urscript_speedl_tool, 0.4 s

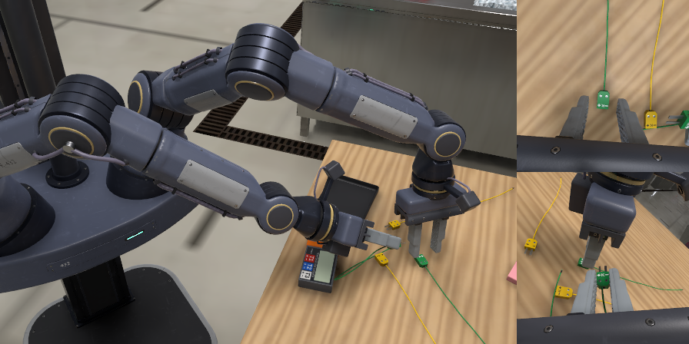R 224 640 600, 90 43 8, 33 -54 -77, 15. L 304 687 628, 6 98 -20, -96 0 -27, 33. Camera 726, 0 63 78, 100 0 0

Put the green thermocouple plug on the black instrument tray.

speedl(in_tool([0.103, -0.173, -0.017, 0.54, -0.02, 0.43]), a=5) # right
rq_move(255) # right
speedl(in_tool([0.026, -0.005, -0.137, 0.26, 0.14, 0.00]), a=5) # left
rq_move(177) # left
